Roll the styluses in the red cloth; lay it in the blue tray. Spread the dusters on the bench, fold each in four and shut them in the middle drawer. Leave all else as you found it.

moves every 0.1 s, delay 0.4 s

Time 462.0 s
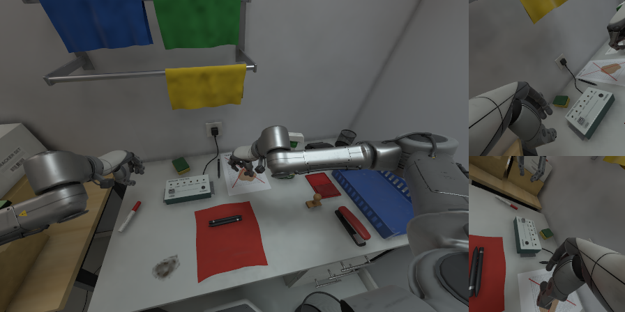C543 R506628364505600508414500551012t516531623i518571624m507547580r489543571e612570325 L416611344502598518486518403026t515471634i525428635m507428635r489428631e348572247 E489543

R481519522503486500500
R482520522503487500500
R482520523502487500500
R483519523502487500500
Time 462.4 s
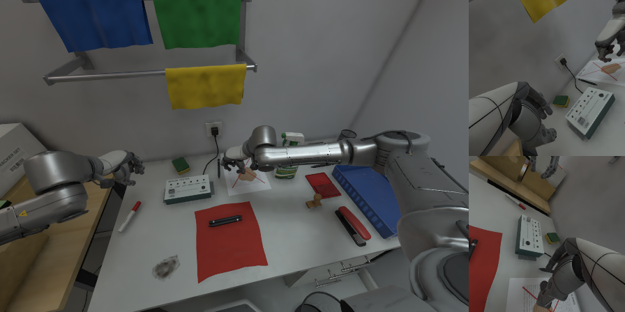C543 R498637374504599511406500534011t516532623i518570624m507547580r489543571e603572330 L416611344503598517486518403026t515471634i525428635m507428635r489428631e349572246 E489543

R484519526502488500500
R485519530502490500500
R486518533502491500500
R486519533502490500500
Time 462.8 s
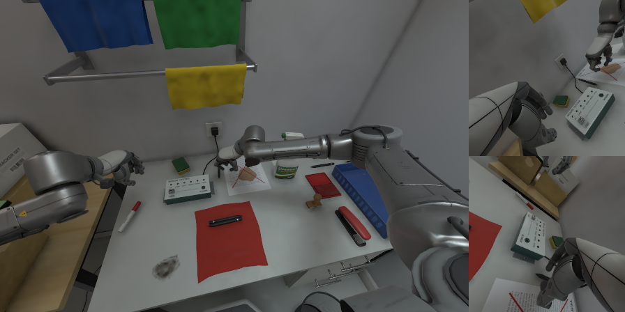C543 R491646383502599514401500515011t516532623i518570624m507547580r489543571e592572335 L416611344502598517486518403026t515471634i525428635m507428635r489428631e349572246 E489543

R486518533502490500500
R487518529501491500500
R491517518501494500500
R497517506
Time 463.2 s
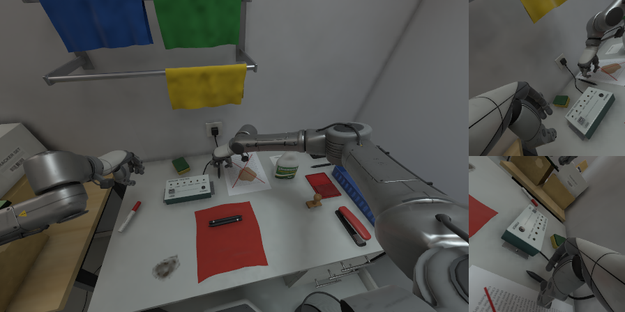C543 R484654396500599516400500501011t516532623i518570624m507547580r489543571e577573340 L416611344503598517486518403026t515471634i525428635m507428635r489428631e349572246 E489543

R500516500
R501514499
R501508500
hold
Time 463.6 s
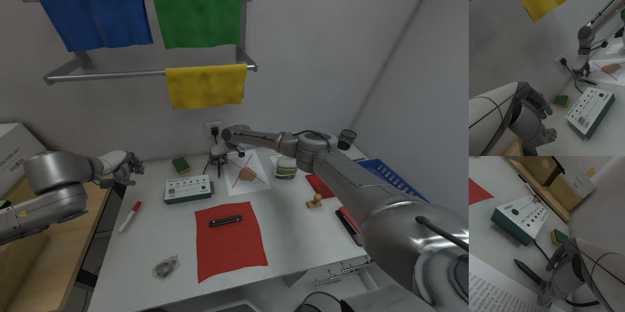C543 R479662406498599516401499490011t516532623i518570624m507547580r489543571e559580340 L416611344503598517486518403026t515471634i525428635m507428635r489428631e349572246 E489543

R501499499
hold
hold
hold
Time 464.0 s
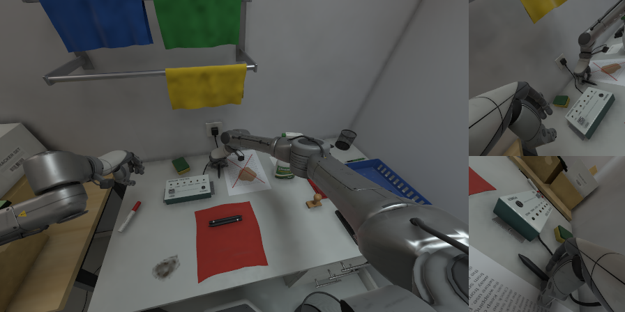C543 R479667407498599517401500490011t516532623i518570624m507547580r489543571e554584339 L416611344503598517486518403026t515471634i525428635m507428635r489428631e349572246 E489543

hold
R501498498
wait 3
R501500499
R500501500
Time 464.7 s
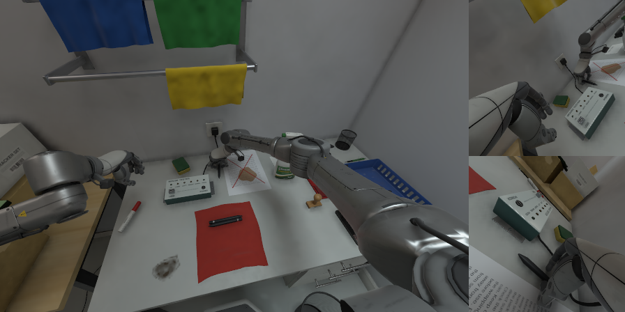C543 R479667406498599517401500490011t516532623i518570624m507547580r489543571e554584339 L416611344503598517486518403026t515471634i525428635m507428635r489428631e349572246 E489543

R500502501
R500501501
hold
hold
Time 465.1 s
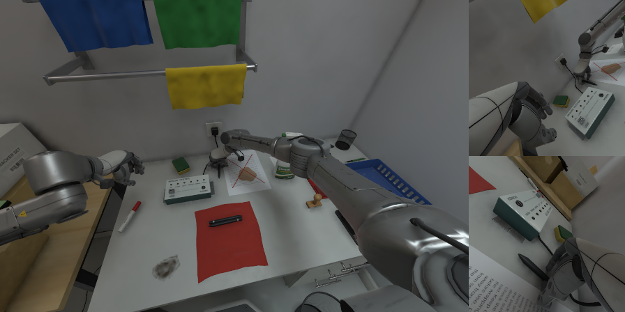C543 R479667407498599517401500490011t516532623i518570624m507547580r489543571e554584339 L416611344503598517486518403026t515471634i525428635m507428635r489428631e349572246 E489543

R501499498
hold
hold
hold
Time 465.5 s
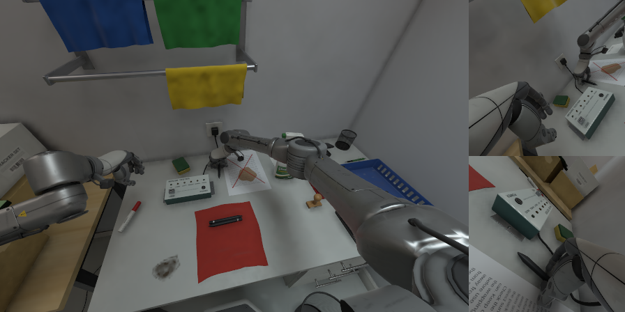C543 R479668407498599517401500490011t516532623i518570624m507547580r489543571e552585338 L416611344503598517486518403026t515471634i525428635m507428635r489428631e349572246 E489543

hold
R501500499
Ri500499499
R501501498
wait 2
Rt500502500i500499501
Rt501505500i500496501
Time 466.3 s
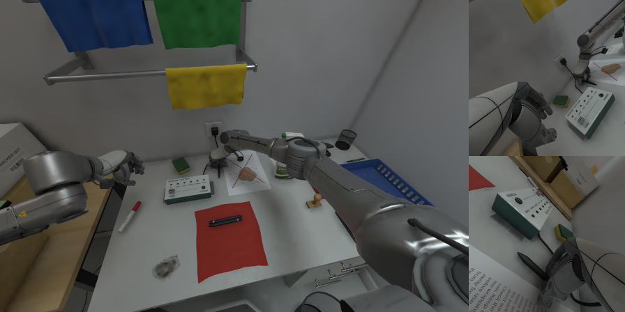C543 R478668407498599517401500490011t516532623i518570623m507547580r489543571e551585338 L416611344503598517486518403026t515471634i525428635m507428635r489428631e349572246 E489543

hold
R502500499t501505500i501495500
Rt501505500i501495500
Rt501505500i501495500
R502500498t500501500i500498501
Rt500503499i500498499
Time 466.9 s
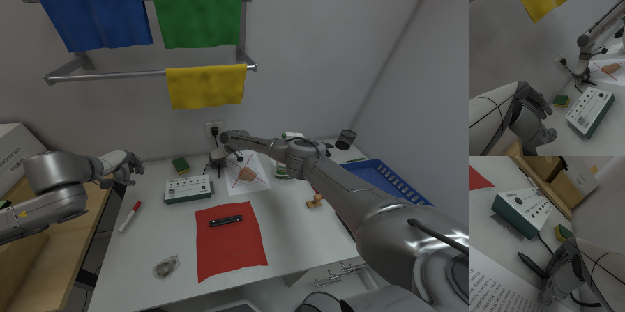C543 R478668407498599517401500490006t517535622i518567624m507547580r489543571e551585338 L416611344503598517486518403026t515471634i525428635m507428635r489428631e349572246 E489543

Rt500505498i500496498m500500497r500500497
hold
Rt501506498i501495498m500500496r500500497
Rm500500497r500500497
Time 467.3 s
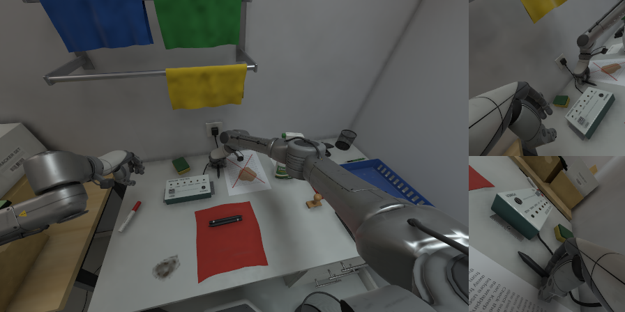C543 R478668408498599517401499490001t518539623i519564624m507547580r489543571e551585338 L416611344503598517486518403026t515471634i525428635m507428635r489428631e349572246 E489543

Rt500505498m500500497r500500497
Rt500505498m500500497r500500497
hold
Rt500505499m500500497r500501498
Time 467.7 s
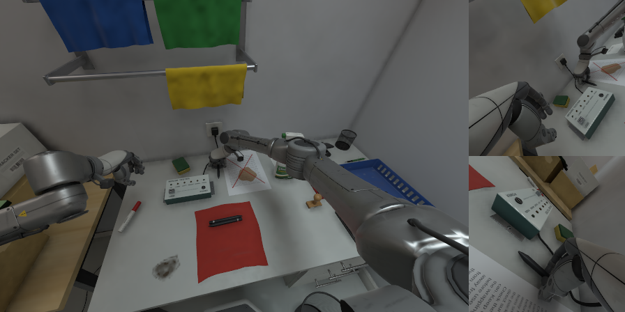C543 R478668407498599517401500490000t518539622i519564623m507547576r489543568e551585338 L416611344503598517486518403026t515471634i525428635m507428635r489428631e349572246 E489543

hold
R502499498
R502496498t500505498m500501498r500501499
R502492499
R501488499
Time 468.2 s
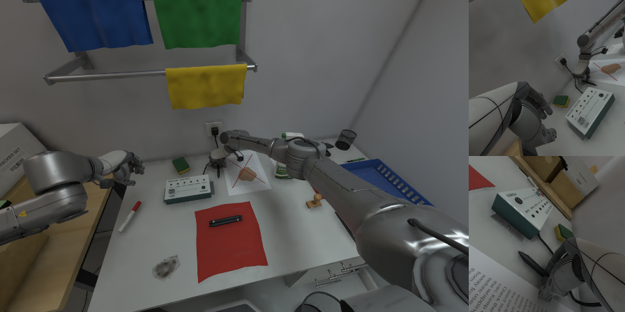C543 R478668407498599517401500490000t518540622i519564623m507547572r489544564e551585338 L416611344503598517486518403026t515471634i525428635m507428635r489428631e349572246 E489543

R501488498t500504499r500501499
R501488498t500503499i500497499m500500502r500500501
R501488499t500503499m500499503
R501488499t500503499r500499502
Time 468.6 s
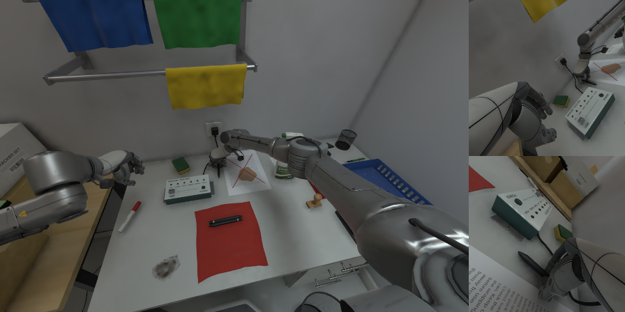C543 R479667407498599517401500490000t518540622i519564623m507548569r489545562e553585338 L416611344503598517486518403026t515471634i525428635m507428635r489428631e349572246 E489543

R501490499t500503499m500500502
R501493499
hold
hold
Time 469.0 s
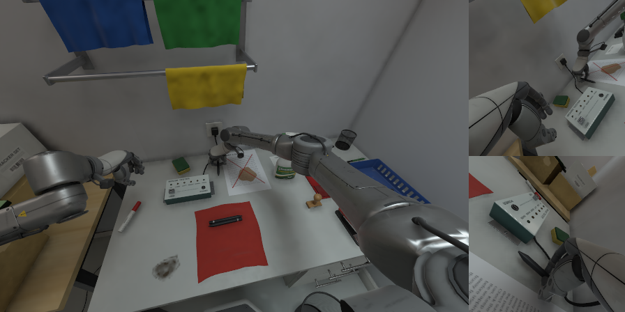C543 R479662407498599517401500490000t518539623i519564624m507548572r489545563e555582339 L416611344503598517486518403026t515471634i525428635m507428635r489428631e349572246 E489543

hold
R507493488500501500500
R512487477500503500500
R516484470500504500500e544483501
R515484469500503500500
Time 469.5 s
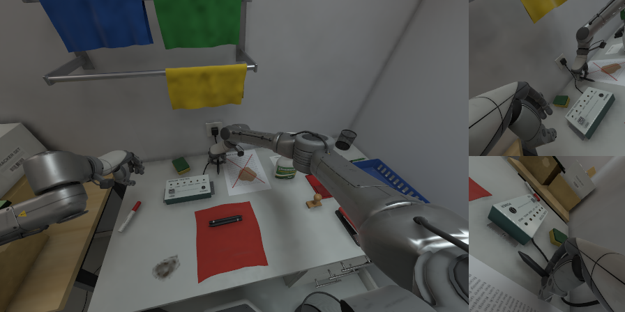C543 R479660407498599517401500490000t518539623i519564624m507548573r489545564e556581340 L416611344503598517486518403026t515471634i525428635m507428635r489428631e349572246 E489543

R515484470500503500500t500504499i501496499r500500501
R514486470500504500500t500504498i501495498
R512491469499510500500t500505498m500500499r500501500
R509497466499516501500t500506498i501494498m500500498r500501498
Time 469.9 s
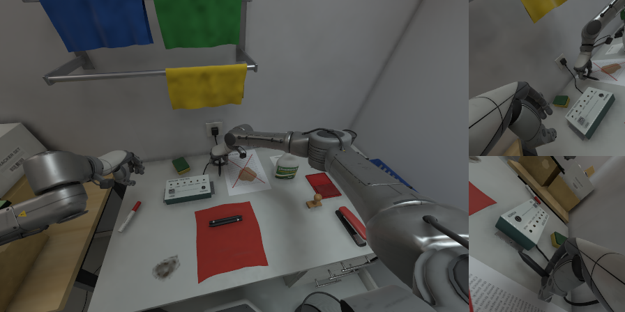C543 R482657400499598518400500493000t518539623i519564624m507548573r489545564e569577340 L416611344503598517486518403026t515471634i525428635m507428635r489428631e349572246 E489543

R507500465499519501500t500505498
R506500465500519500500t500505498m500500498r500500498
R506500466500519500500t500506498
R506500466500519500500t500506498
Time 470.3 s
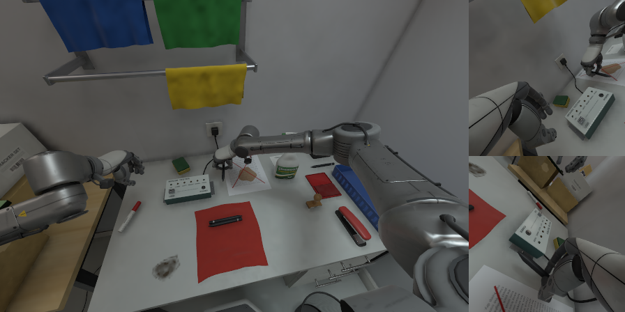C543 R487651389501598518400501501000t518539622i519563624m507548573r489545565e583572339 L416611344503598517486518403026t515471634i525428635m507428635r489428631e349572246 E489543

R507500466500520500500t500506498
R507500466500520500500t500506498
R507500466500520500500t500506498
R506501467500520499500t500506498
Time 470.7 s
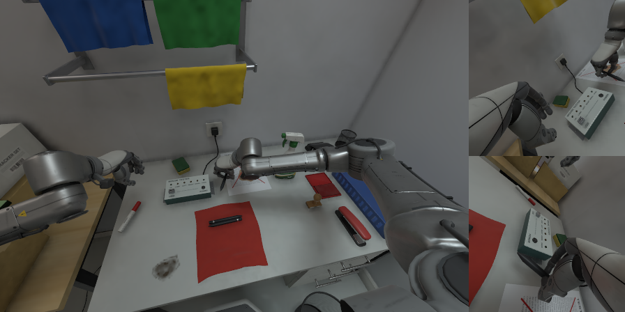C543 R490651375505598517404500528000t518539622i519563624m507548570r489545562e593582332 L416611344503598517486518403026t515471634i525428635m507428635r489428631e349572246 E489543

R504504469500520499500t500506498
R502506471500519499500t500506498
R502507472500519499500t500506498
R501507472500520499500t500506498
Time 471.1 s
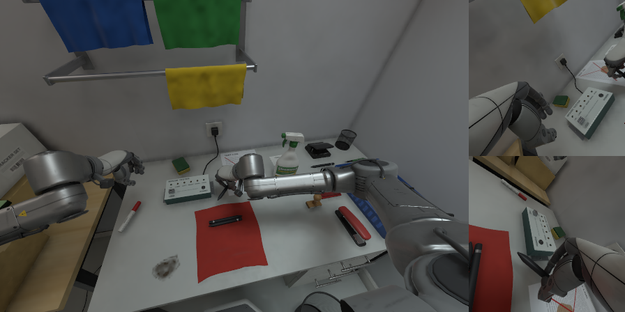C543 R493651361509599514415500553000t518539622i519563624m507548570r489545562e597594324 L416611344503598517486518403026t515471634i525428635m507428635r489428631e349572246 E489543

R501508472500520499500t500506498
R501508471500520499500t500506498e478526487
R501508472500519498500t500506498
R501508472500519498500t500506498
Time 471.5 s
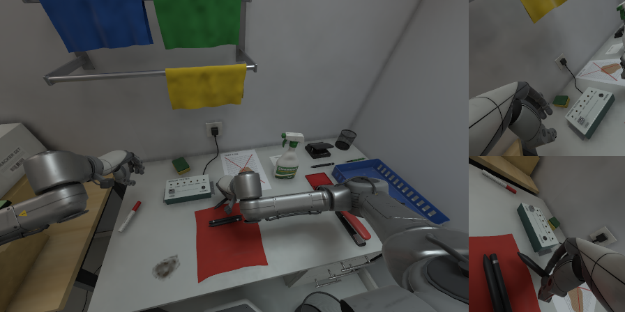C543 R494653349512599511433499574000t518539622i519563624m507548570r489545562e594606318 L416611344503598517486518403026t515471634i525428635m507428635r489428631e349572246 E489543

R501508472500519498500t500506498
R501508474500518499500t500505498
R501509483500512499500t500505498i501495497
R501511492t500506498
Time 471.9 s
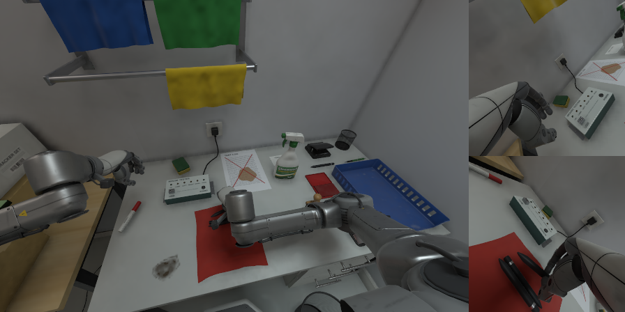C543 R494655338514599508456499590000t518539622i519563624m507548570r489545562e587617312 L416611344503598517486518403026t515471634i525428635m507428635r489428631e349572247 E489543

R502511499t500506498
R501511499499500499500t500506499
R501511499t500505499e500500500
R501510499t500505498e501499500
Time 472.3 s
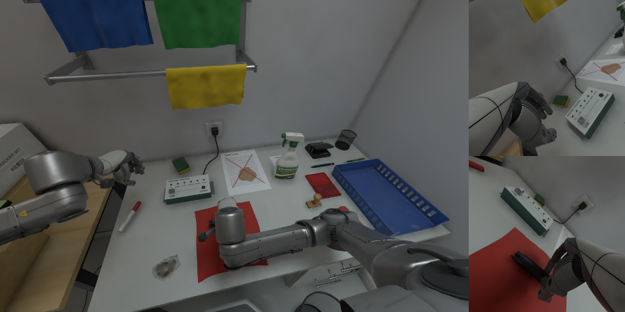C543 R495659328516599504478499598000t518539622i519563624m507548570r489545562e579626305 L416611344503598517486518403026t515471634i525428635m507428635r489428631e349572247 E489543

R501506499t500506498
Rt500506498
Rt500504499i500497499
Rt500503499m500500502r500500501
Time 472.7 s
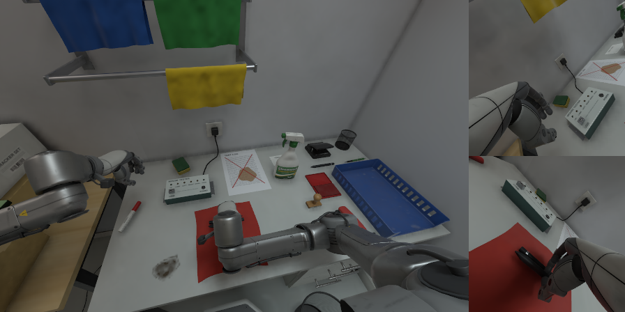C543 R495663328517598503479500598000t518539623i519563623m507548570r489545562e579627303 L416611344503598517486518403026t515471634i525428635m507428635r489428631e349572247 E489543

Rt500504499r500500502
Rt500504499m500500503r500499502
R501500500t500504499r500499502
hold
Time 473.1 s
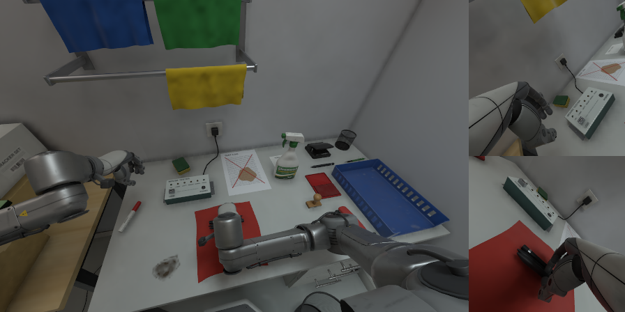C543 R495665328517598503479500598000t518539623i519563623m507548570r489545562e579627303 L416612344503598517486518403026t515471634i525428635m507428635r489428631e349572247 E489543

hold
hold
Rt500502499i500498499
Rt500500499i500499500
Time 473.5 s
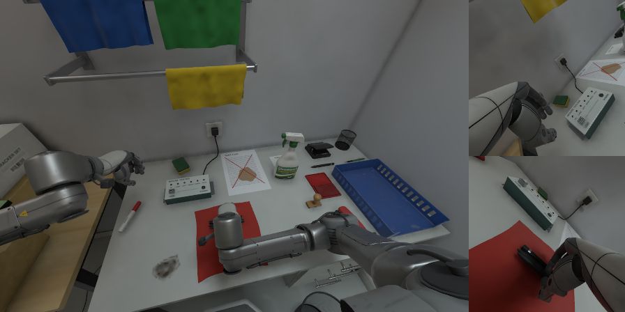C543 R495665328517598503479500598000t518539623i519563624m507548573r489544565e579627303 L416612344503598517486518403026t515471634i525428635m507428635r489428631e349572247 E489543

Rt500499500i500501500
Rt500499500
Rt500499500i500502500
Rt500499500
Rt499495500i499505500
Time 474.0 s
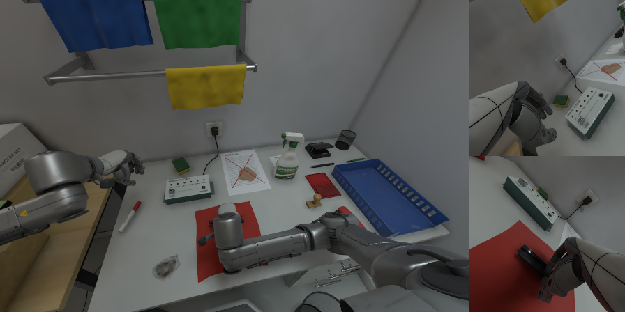C543 R495665328517598503479500598001t518538623i519564624m507548573r489544565e579627303 L416612344503598517486518403026t515471634i525428635m507428635r489428631e349572247 E489543

Rt499494500i499506500m500499503r500499503
Ri499506500m499499505r500499505
Rm499500505
Rm500500504r500500503
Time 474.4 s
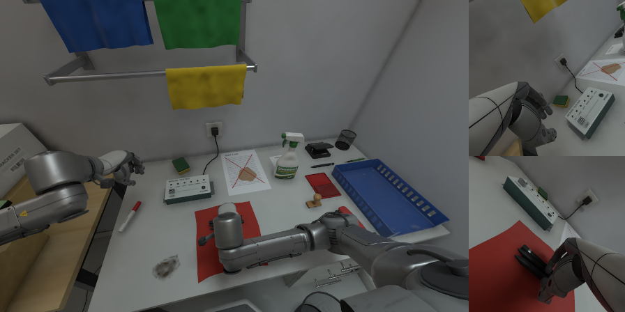C543 R495665328517598503479500598003t517537623i519565624m507548573r489544565e579627303 L416612344503598517486518403026t515471634i525428635m507428635r489428631e349572247 E489543

Rt500500499i500499500m500500502
Rr500500501
Ri500498500m500500501r500500501
hold
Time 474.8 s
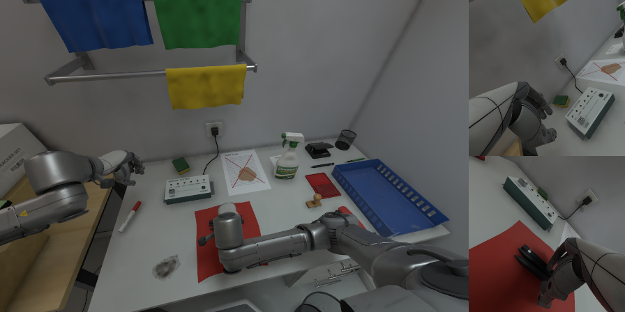C543 R495665328517598503479500598012t516531623i518572624m507547578r489543570e579627303 L416612344503598517486518403026t515471634i525428635m507428635r489428631e349572247 E489543

hold
Ri500499500
hold
Ri500499500
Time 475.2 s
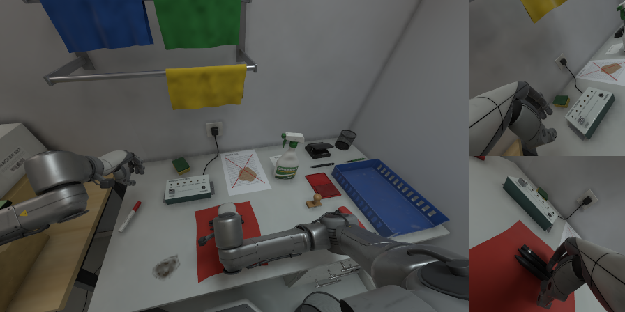C543 R495665328517598503479500598011t517532622i518571624m507547580r489543571e579627303 L416612344503598517486518403026t515471634i525428635m507428635r489428631e349572247 E489543

hold
R501490500i500499500
R502478500
R513472504
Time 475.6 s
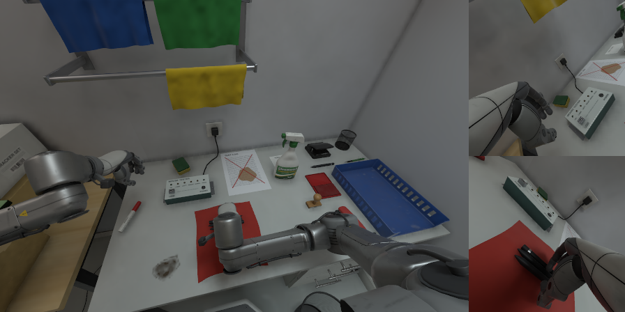C543 R495665328517598503479500598011t517532622i518570624m507547580r489543571e579627303 L416612344503598517486518403026t515471634i525428635m507428635r489428631e349572247 E489543

R529476509e526486507
R540479514500501501500e539481505
R543480515
R543480514
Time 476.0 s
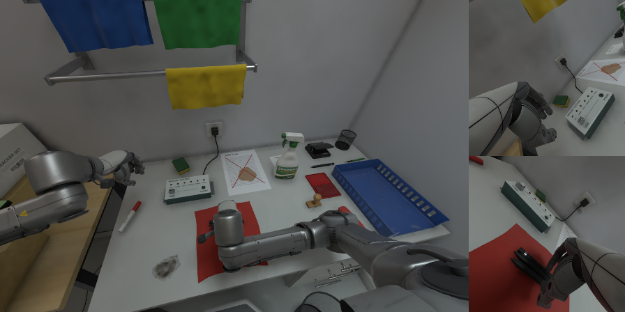C543 R495660328517599503479500598010t517532622i518570624m507547580r489543571e579627304 L416612344503598517486518403026t515471634i525428635m507428635r489428631e349572247 E489543

R542480514500500501500
R542481514e543473496
R542481515e543469495
R543480515e542467492
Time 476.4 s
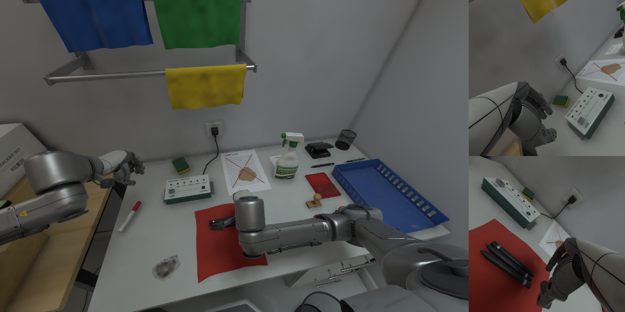C543 R510651334516599503480500598010t517532622i518570624m507547580r489543571e592620305 L416611344503598517486518403026t515471634i525428635m507428635r489428631e349572247 E489543

R542480514500501501500e541466489
R544485514
R548492514
R551496514500500499500
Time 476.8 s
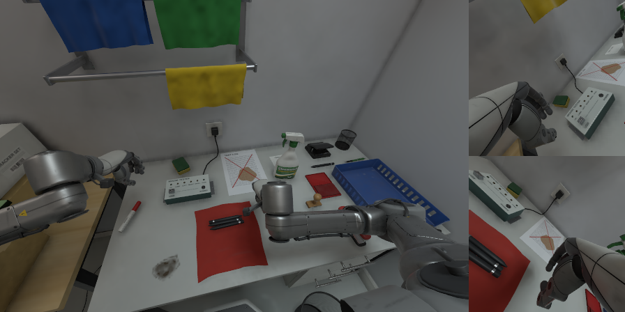C543 R527643340515599503479500598010t517532622i518570624m507547580r489543571e610610303 L416611344503598517486518403026t515471634i525428635m507428635r489428631e349572247 E489543

R552497513
R552497513501500499500e533456474
R551498514e529454475
R551497514
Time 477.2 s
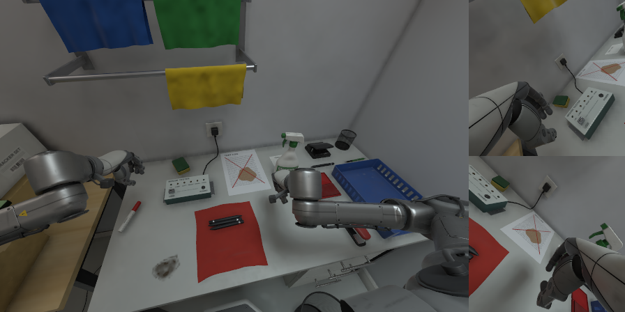C543 R546639346514599503480500598010t517532622i518570624m507547580r489543571e627595296 L416611344503598517486518403026t515471634i525428635m507428635r489428631e349572247 E489543

R551497514500500499500
R551497513
R551497513501500499500
R551497513
